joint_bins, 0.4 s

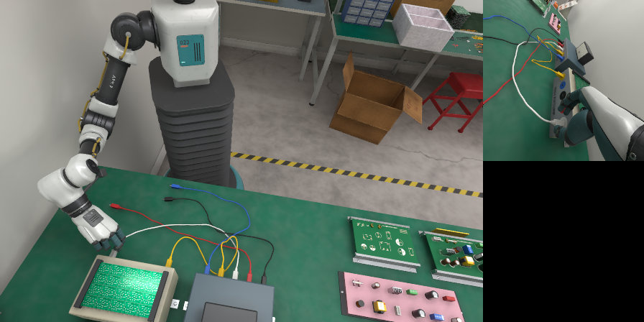R joints 20 32 97 53 -75 -42, 536 -340 102, 19 -6 -98, 71 70 9, 28, tips 14 26 124, 24 68 126, 6 68 125, -10 40 66, -21 39 60. Torso joints 332. Base. Camera 894 -105 870, -58 23 -78, 28 96 8

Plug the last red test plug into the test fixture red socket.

115 108 150 64 130 191 73 128 128 128 128 128 128 128 128 128 128 128 128 128 128 128 128 128 128 128
